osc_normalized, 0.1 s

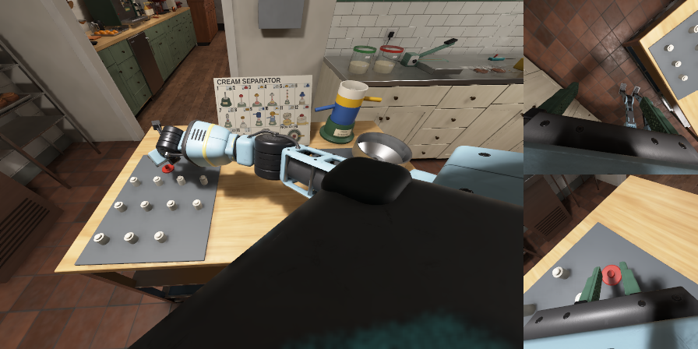R 768 -84 912, 69 15 -71, 22 -97 1, 32. L 473 410 1160, 0 0 -100, 0 -100 0, 110. Base. Head -40 48. Camera 141 -51 1375, 51 -43 -74, -64 -77 0

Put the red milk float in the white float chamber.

[0.008, 0.009, -0.026, 0.000, 0.000, 0.000, 0.41, 0.000, 0.000, 0.000, 0.000, 0.000, 0.000, -1.00, 0.000, 0.000, 0.000, 0.000, 0.000]
